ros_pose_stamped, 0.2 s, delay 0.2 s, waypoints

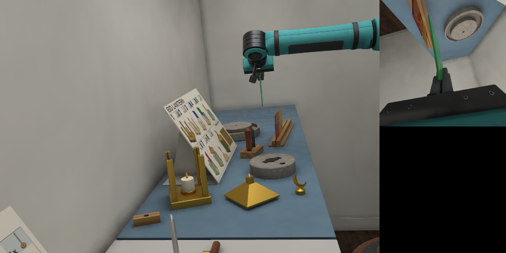R 597 18 285, 31 -75 -58, 93 38 0, 2. Camera -48 1392 445, 59 -78 -21, -81 -57 -13
pose: {position: {x: 0.5966, y: 0.0185, z: 0.2855}, orientation: {x: 0.495, y: 0.739, z: -0.256, w: 0.379}}
gripper: {position: 0.0020}

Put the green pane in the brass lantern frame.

pose: {position: {x: 0.5979, y: 0.0934, z: 0.2865}, orientation: {x: 0.499, y: 0.738, z: -0.256, w: 0.375}}
gripper: {position: 0.0000}
